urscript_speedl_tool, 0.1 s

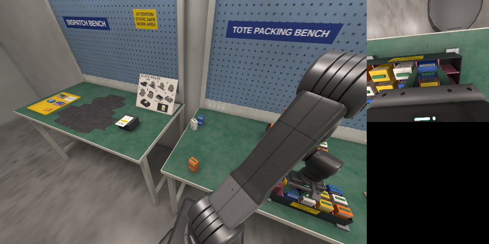R 489 643 283, 0 100 0, -92 0 39, 45. Base. Camera 727, 0 63 77, 100 0 0

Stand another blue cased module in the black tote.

speedl(in_tool([0.003, 0.005, 0.013, 0.00, 0.00, 0.00]), a=5)
rq_move(176)
set_base([0.000, 0.000, 0.00])
